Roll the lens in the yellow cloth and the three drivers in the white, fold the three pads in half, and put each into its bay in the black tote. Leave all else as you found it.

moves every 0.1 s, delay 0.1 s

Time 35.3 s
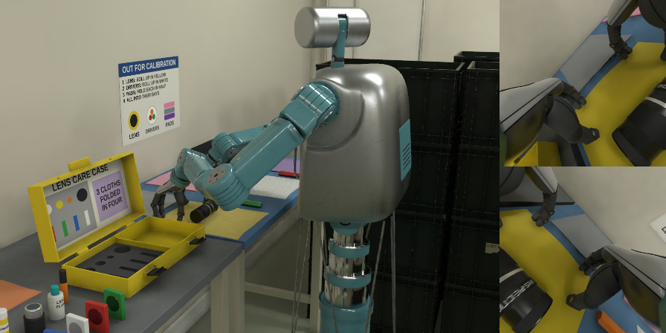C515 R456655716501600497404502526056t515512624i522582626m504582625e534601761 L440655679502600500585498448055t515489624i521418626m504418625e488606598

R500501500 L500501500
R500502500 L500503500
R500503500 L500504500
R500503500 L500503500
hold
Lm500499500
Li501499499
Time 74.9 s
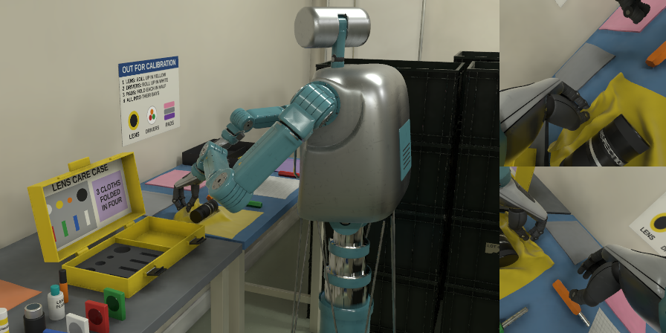C515 R469639740499599486400500505035t515522624i521572625m504572625e552590790 L452655696500600500592500461000t515454621i522444625m504446624e490614615

L502490499500500501500
L503489498500500502500
L503490498501500502500
L503491498
L504491498501500502500
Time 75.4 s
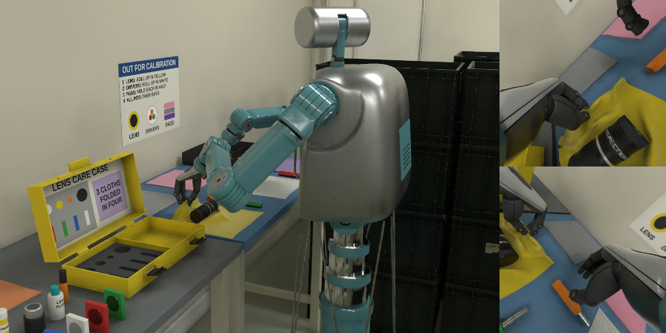C515 R469639740499599486400500505035t515522624i521572625m504572625e552590790 L453649696497600501592503461000t515454621i522444625m504446624e490613614

L506491498501500503500
L508492497501500503500e500498494
L508493496501500503500
L508493496502500504500
L509493496502500504500
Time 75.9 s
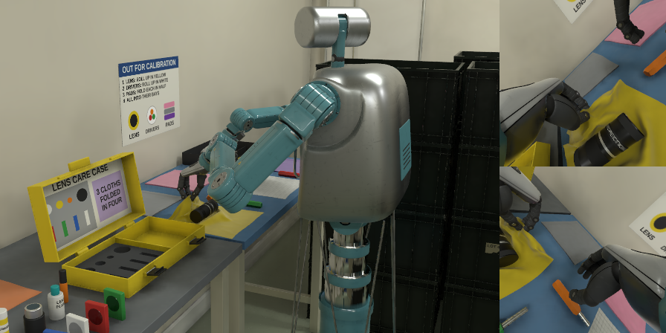C515 R469639740499599486400500505035t515522624i521572625m504572625e552590790 L456645694492600503592509461000t515454621i522444625m504446624e490613611

L509493496501500504500
L508495497501500504500
L506497497501500503500
L504498498501500502500
L502499499
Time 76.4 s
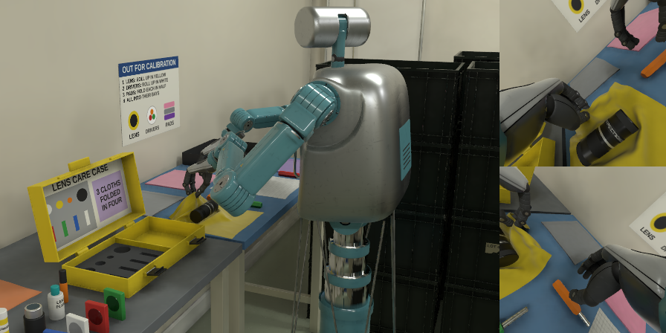C515 R469639740499599486400500505035t515522624i521572625m504572625e552590790 L460641692485599506591516461000t515454621i522444625m504446624e492614608

hold
hold
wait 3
R502501500 L502499499501501502500
R504501500 L504498498501501503500
R506500501 L507498497501501503500
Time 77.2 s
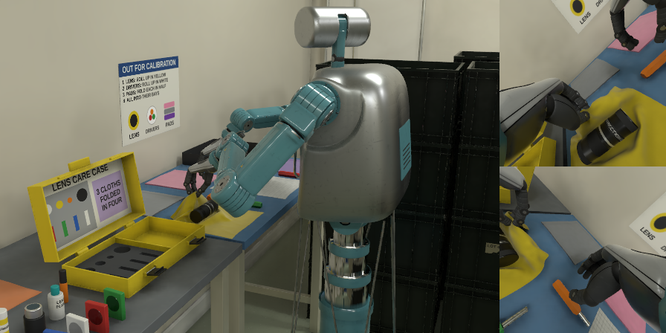C515 R469639740499599486400500505035t515522624i521572625m504572625e552590790 L461641692483598507590518461000t515454621i522444625m504446624e493614607

R506500501 L508499497502502504500
R507500500 L508499496502502505500
R509500499 L509499496502502505500
R509500500 L509499496502502505500
R509500500 L508500496502502504500
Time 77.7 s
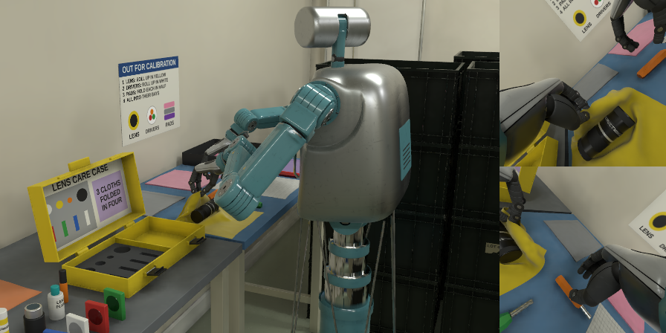C515 R473639740499599486400500506035t515522624i521572625m504572625e555591791 L464640690476596511587527459000t515454621i522444625m504446624e495615603

R509500500 L507500497502501504500
R510500500 L508501497502501504500
R509500501 L508502497502501504500
R508500500 L508504496502501504500
R507500500 L507504497502501504500
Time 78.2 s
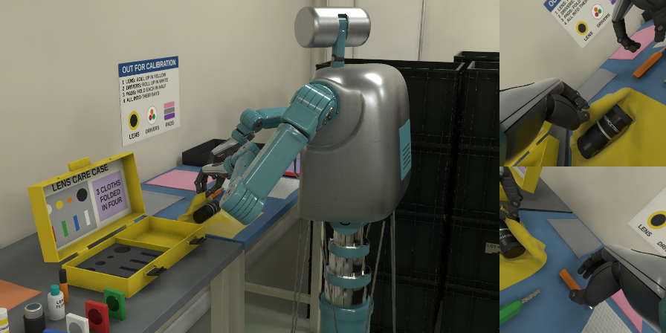C515 R478639740499599486400500506035t515522624i521572625m504572625e558591793 L469640689469594515584535458000t515454621i522444625m504446624e499616598

R507500500 L507504497502501504500
R505500500 L507504497502501504500e503499492
R504500500 L506504497502501503500e503499493
L504503498501501502500
L503503499501501501500
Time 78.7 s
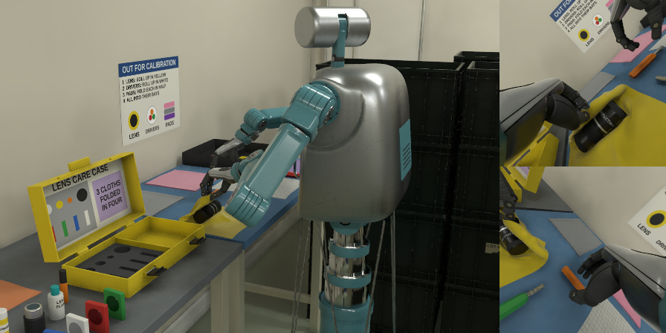C515 R481639740499599486400500505035t515522624i521572625m504572625e561591794 L472642687462591520580542458000t515454621i522444625m504446624e502617594

hold
hold
hold
hold
L502501499
L503501498499500499500
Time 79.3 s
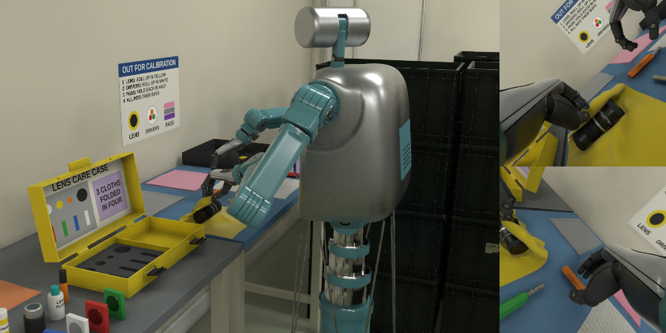C515 R481639740499599486400500505035t515522624i521572625m504572625e561591794 L473643687462590521579544458000t515454621i522444625m504446624e503617593

L504502498499501499500
L504502498499502498500
L505503498499502498500
L505502498499502498500
L506503498498502497500
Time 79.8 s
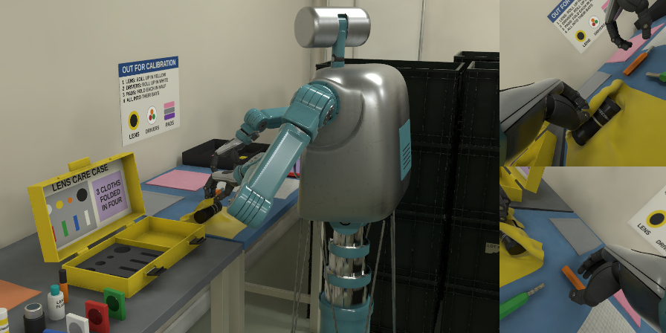C515 R481639740499599486400500505035t515522624i521572625m504572625e561591794 L475644686465591520579541455000t515454621i522444625m504446624e503616592

L507503497498502497500
L506503497499502497500
L506504497499502497500
L506503498498501498500
L506503498498501498500
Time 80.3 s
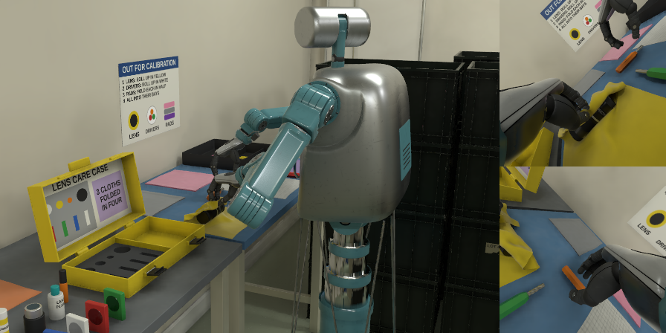C515 R481639740499599486400500505035t515522624i521572625m504572625e561591794 L479646684470594518580535451000t515454621i522444625m504446624e503615590

L505503498499502498500
L504502498499502498500
L503501499
L502501499499500499500
hold
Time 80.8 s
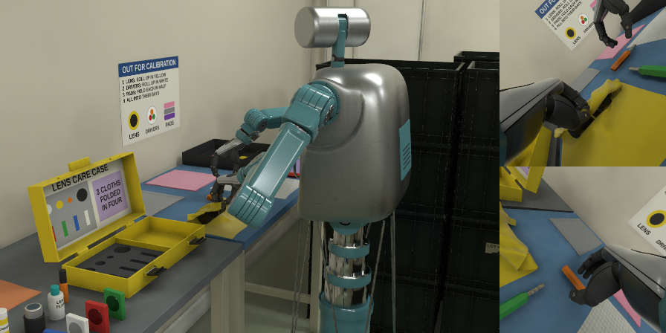C515 R481639740499599486400500505035t515522624i521572625m504572625e561591794 L481647683473595517580532448000t515454621i522444625m504446624e503615589

hold
hold
hold
hold
hold
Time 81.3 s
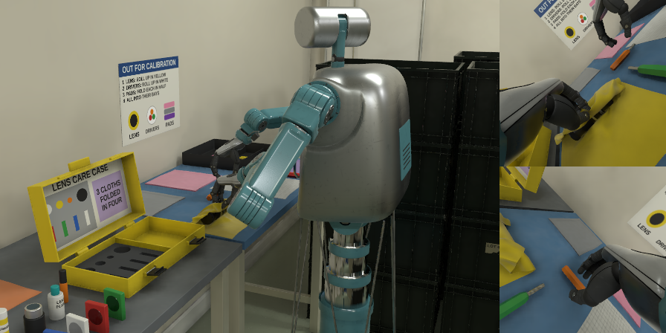C515 R481639740499599486400500505035t515522624i521572625m504572625e561591794 L481647683474595517580531448000t515454621i522444625m504446624e503615589

hold
hold
hold
hold
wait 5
L501502500501499500500
